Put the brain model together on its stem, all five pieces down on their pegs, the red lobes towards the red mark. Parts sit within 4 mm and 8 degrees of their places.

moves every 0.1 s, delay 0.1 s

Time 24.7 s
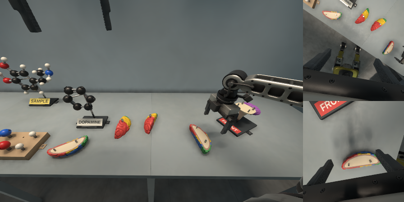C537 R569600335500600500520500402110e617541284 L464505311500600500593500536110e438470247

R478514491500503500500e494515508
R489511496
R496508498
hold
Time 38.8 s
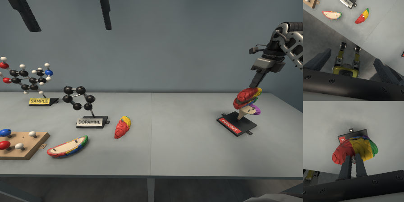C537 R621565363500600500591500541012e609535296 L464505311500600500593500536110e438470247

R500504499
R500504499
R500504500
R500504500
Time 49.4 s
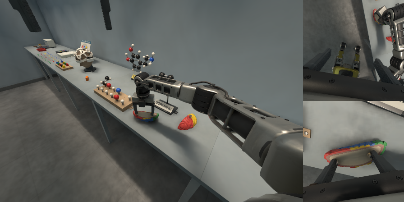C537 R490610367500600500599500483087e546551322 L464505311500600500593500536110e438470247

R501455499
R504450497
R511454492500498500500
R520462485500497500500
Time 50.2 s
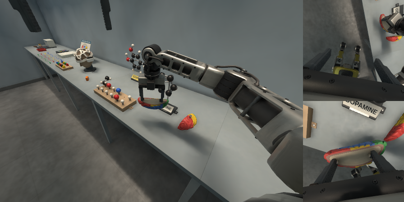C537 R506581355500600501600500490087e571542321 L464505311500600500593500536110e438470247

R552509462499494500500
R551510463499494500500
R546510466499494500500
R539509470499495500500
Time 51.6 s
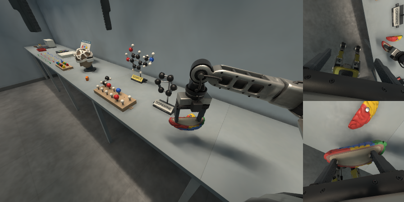C537 R538588331500600500600500504087e604543302 L464505311500600500593500536110e438470247

B505500473
L501500500 B507500459
R501500500 L501500501 B509499447
B511499438
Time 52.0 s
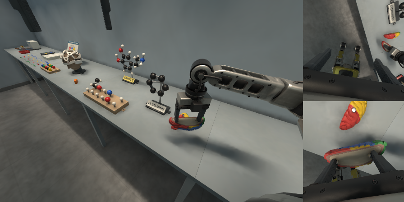C537 R539588331500600500600500504087e604543302 L464505312500600500593500536110e438470247

R502499500 B512499432
B513500428
L501500500 B513499427
B512499429
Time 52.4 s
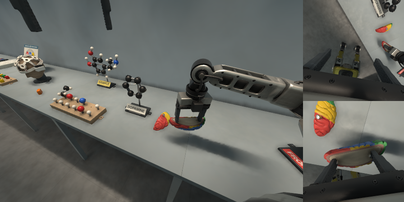C537 R539588331500600500600500504087e604542302 L464505312500600500593500536110e438470247

R500500500 B511499435
B510500442
L498500499 B508500452
B506500465
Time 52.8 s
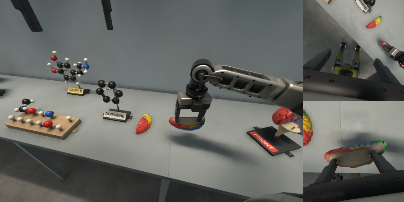C537 R539588331500600500600500504087e604542302 L464505312500600500593500536110e438470247

R499499500 B504500479
hold
L498500499
hold
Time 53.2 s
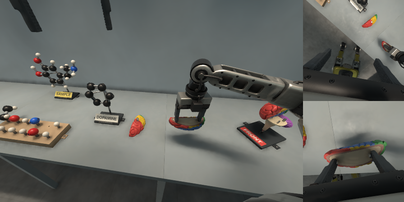C537 R539588331500600499600500504087e604543302 L464505311500600500593500536110e438470247

hold
R500500500
hold
hold
R506498498500499500500
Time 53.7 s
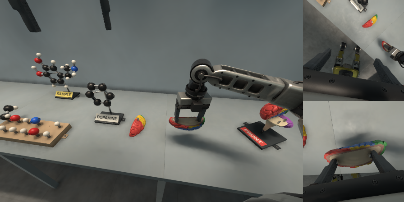C537 R539588331500600500600500504087e604543302 L464505311500600500593500536110e438470247

R514497495500498500500
R526494492500497500500
R537492489500496500500
R546491487500495500500
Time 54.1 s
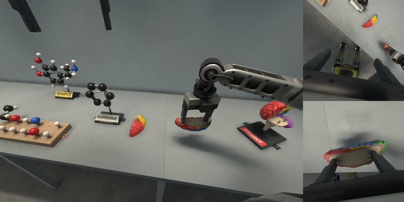C537 R549585327500600500600500508087e612539293 L464505311500600500593500536110e438470247

R553491486500495500500
R556490487500495500500
R557490488500495499500
R557491491500495499500
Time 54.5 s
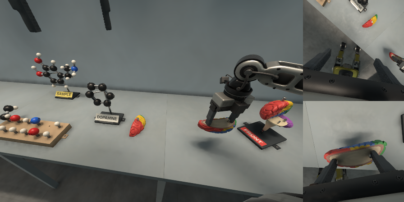C537 R573581322500600500599500516087e623529270 L464505311500600500593500536110e438470247

R557492493499495500500e508489456
R557493496499495500500
R557494499500496499500
R558494501500496499500
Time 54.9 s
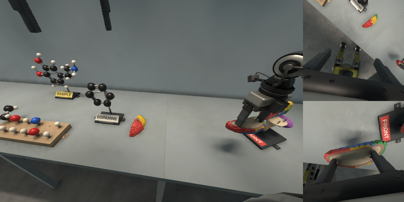C537 R598579320500600500597500522087e625525253 L464505311500600500593500536110e438470247

R558495503500496499500
R557496507500497500500
R556497510500498500500e500502503
R553498511500498499500e500504509
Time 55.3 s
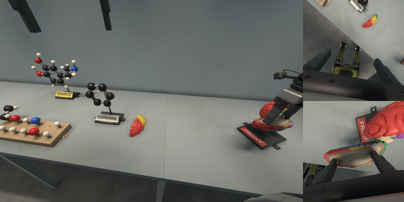C537 R623577322499600499596501527087e625524251 L464505311500600500593500536110e438470247

R548499513e500505515
R540499513500499499500e500506518
R531500512
R521500509
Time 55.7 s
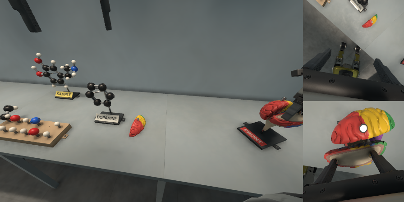C537 R642577327500600499596500528087e625526257 L464506311500600500593500536110e438470247

R512500506
R505499503
hold
hold
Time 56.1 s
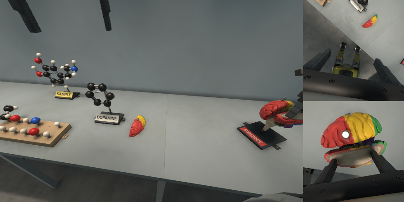C537 R645577329501600499596500528087e624527260 L464505311500600500593500536110e438470247

hold
R499500501
R499500503500499500500
R499500504
R498500504
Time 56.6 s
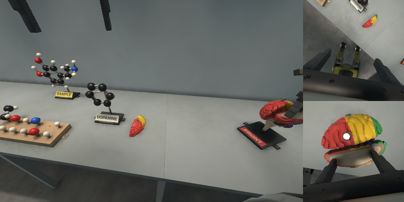C537 R645577330500600499596500529087e624527261 L464505311500600500593500536110e438470247

R498500504501499500500
R499500504
R499501503
R499503501
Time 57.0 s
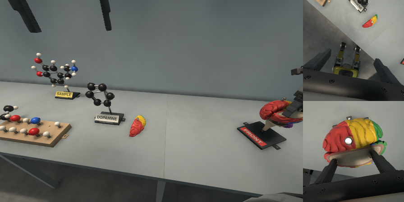C537 R644577331500600500595499530087e624527262 L464505311500600500593500536110e438470247

R499504500
R500505500
R500505500
R500505500
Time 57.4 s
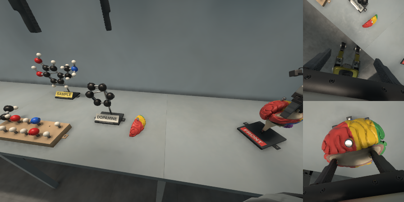C537 R644580331501600501595499530087e624527262 L464505311500600500593500536110e438470247

R500505499
R500504499
R500504499
R500505499
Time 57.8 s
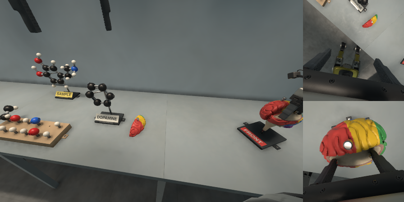C537 R644582331500600501595499530087e624527262 L464505311500600500593500536110e438470247

R500504499
hold
hold
R500499500500500500500
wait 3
R500500500500500500519
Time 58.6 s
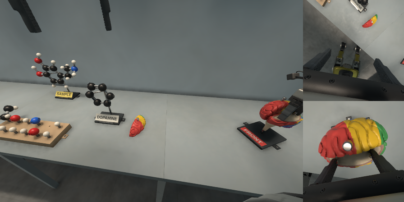C537 R644583332500600501595499530087e624527262 L464505311500600500593500536110e438470247

hold
hold
hold
R500498500
R499494499499500500500
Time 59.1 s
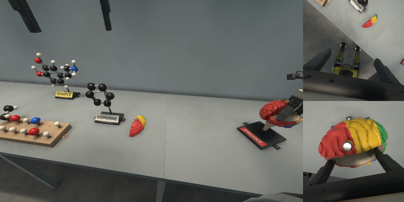C537 R644583332500600501595499530106e624527262 L464505311500600500593500536110e438470247

R497486499
R491475501
R482468502500499500500
R470467504
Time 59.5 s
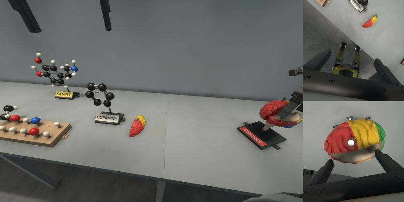C537 R641574332500600500595500530106e624527262 L464505311500600500593500536110e438470247

R459473505500499500497
R450485506
R444497507500499500489
R441507508
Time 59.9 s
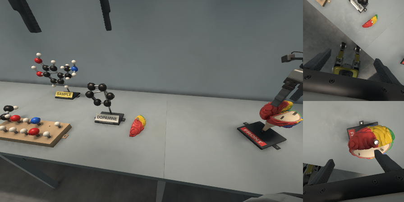C537 R622565334501600500595499531093e624527264 L464505311500600500593500536110e438470247

R441512508500499501488
R441514507499499501500
R440515507500499501488
R440515508500499501500
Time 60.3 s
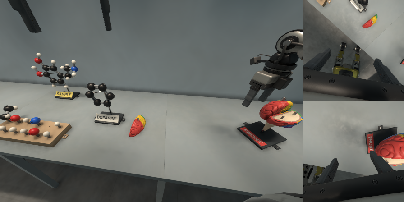C537 R596570337501600500594499533070e622530273 L464505311500600500593500536110e438470247

R441514508500499501488
R441514508500499500500
R440515508500499500489e480516539
R440515507500499500500
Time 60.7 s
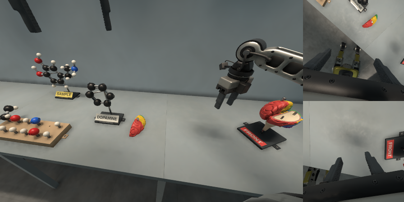C537 R570577341500600500594500534046e614537289 L464505311500600500593500536110e438470247

R441514507500498500494
R441515507
R441514508500499501500
R440514508501499501500
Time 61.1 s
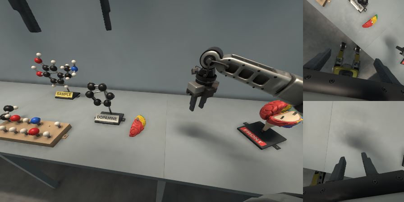C537 R544583344501600499593500536040e599544306 L464505311500600500593500536110e438470247

R440514508
R441514508501499500500
R441515507
R440515507500499501500
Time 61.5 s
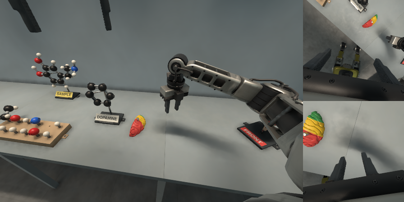C537 R518589348501600500593499537040e578550318 L464505311500600500593500536110e438470247

R441515507500498501500
R443515507
R449516507
R460516505
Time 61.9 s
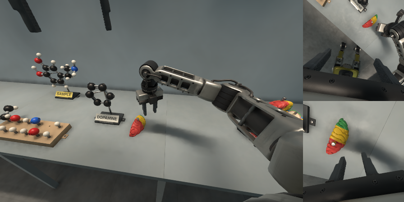C537 R492596350500600500592500539040e555552322 L464505311500600500593500536110e438470247

R472515504501499501500
R485513503
R494509501
R499504501500500500500
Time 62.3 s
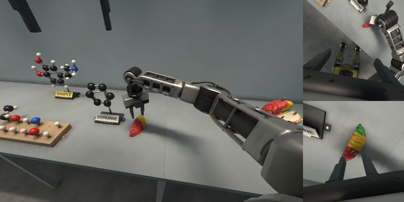C537 R482602352500600500592500540040e547554322 L464505311500600500593500536110e438470247

hold
hold
R500502500
R500507500
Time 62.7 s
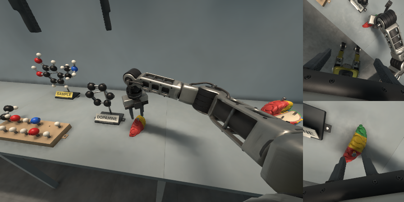C537 R482603352500600500592500540040e547554322 L464505311500600500593500536110e438470247

R501513500
R501515500
R501513501
R500509501500500500480
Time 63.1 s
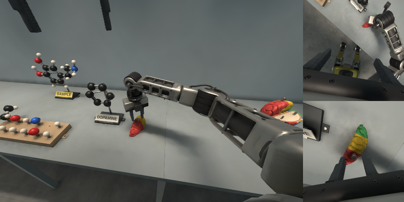C537 R482608352500600500592500540040e547556321 L464505311500600500593500536110e438470247

hold
R500502500
hold
R500500500500500500479
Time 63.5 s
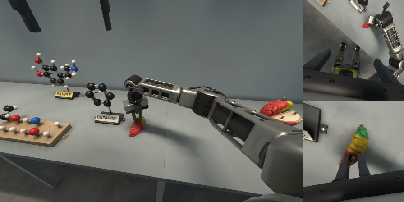C537 R482610352500600500592500540020e547557321 L464505311500600500593500536110e438470247

hold
hold
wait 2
R501495499
R503489498
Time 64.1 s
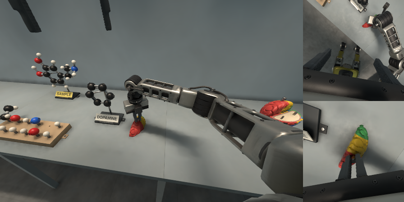C537 R482609352500600500592500540012e547557321 L464505311500600500593500536110e438470247

R510480496500501500500
R519473492500503500500
R532470486500506500500
R542470481500509500500
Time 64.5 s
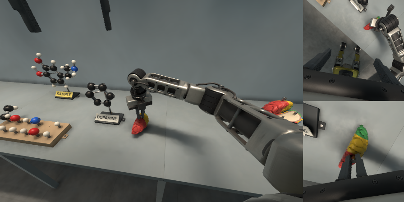C537 R490599349500600501594500535012e557554322 L464505311500600500593500536110e438470247

R549471479499512500500e552488494
R552474478499515500500e555483490
R554477477499518500500e555483485
R556478477499519500500
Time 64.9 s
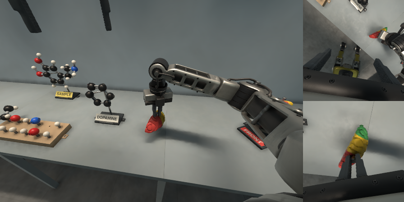C537 R512587339499600501599501514012e580547317 L464505311500600500593500536110e438470247

R557479478499519499500
R558481479499520499500
R558482481499520500500
R559483482500519500500
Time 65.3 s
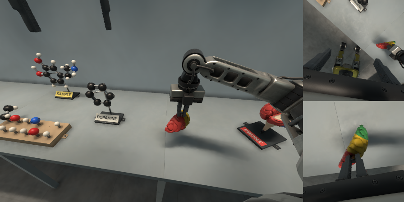C537 R537579330499600500599501485012e602541304 L464505311500600500593500536110e438470247

R559484483500518500500
R560484484499516500500
R561485486499515500500
R561486488500513499500
